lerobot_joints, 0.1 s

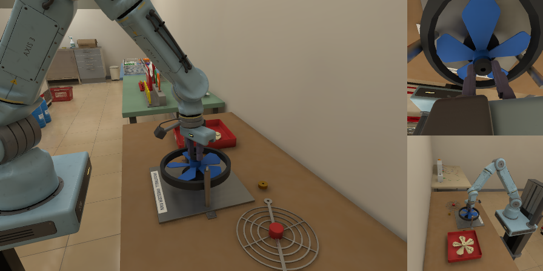R joints 28 33 30 117 -38 43 -18, 504 -45 105, 0 0 -100, 43 -90 0, 27. Torso joints 522. Base. Camera 356 -621 429, 28 87 -41, 95 -31 -2
{"j1.pos": 28.4, "j2.pos": 33.0, "j3.pos": 29.7, "j4.pos": 116.6, "j5.pos": -37.9, "j6.pos": 43.1, "j7.pos": -17.6, "grip.pos": 37, "t1.pos": 522.1, "forward.pos": 0.0, "left.pos": 0.0, "turn_left.pos": 0.0}

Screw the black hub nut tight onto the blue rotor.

{"j1.pos": 22.6, "j2.pos": 32.4, "j3.pos": 22.4, "j4.pos": 115.3, "j5.pos": -31.2, "j6.pos": 42.0, "j7.pos": 4.7, "grip.pos": 25, "t1.pos": 522.0, "forward.pos": 0.0, "left.pos": -0.1, "turn_left.pos": 0.0}
